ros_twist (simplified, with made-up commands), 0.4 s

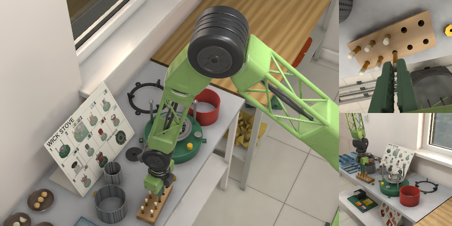R 705 208 66, 0 0 -100, 1 -100 0, 7. Base. Camera 247 925 1445, 33 -57 -75, -86 -51 0

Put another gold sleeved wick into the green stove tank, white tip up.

twist: {linear: {x: -0.008, y: -0.134, z: 0.121}, angular: {x: 0.00, y: -0.01, z: 0.18}}
gripper: {position: 0.004}
cmd_vel: {linear: {x: 0.000, y: 0.000}, angular: {z: 0.000}}
